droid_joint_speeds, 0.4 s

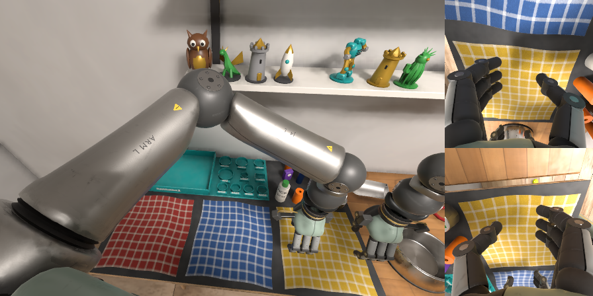R joints 109 51 -127 113 -66 3 -44, 468 -296 67, -1 0 -100, -98 -21 1, 53, tips 0 -36 145, 23 35 146, 0 35 146, -23 35 146. L joints 100 -10 -112 90 -66 10 22, 429 -116 65, 0 1 -100, 98 20 0, 54, tips 0 37 145, 23 -35 147, 0 -35 147, -23 -35 147. Torso joints 790. Base. Camera 134 23 651, 69 22 -69, 31 -95 0

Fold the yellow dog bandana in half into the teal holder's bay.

[-0.05, 0.01, 0.03, -0.02, 0.00, -0.03, -0.02, 0.57, 0.000, 0.000, 0.000, 0.000, 0.000, 0.000, 0.000, 0.000, 0.000, 0.000, 0.000, 0.000, -0.02, 0.00, -0.01, 0.00, 0.01, -0.02, 0.00, 0.57, 0.000, 0.000, 0.000, 0.000, 0.000, 0.000, 0.000, 0.000, 0.000, 0.000, 0.000, 0.000, -0.003, 0.000, 0.000, 0.000]
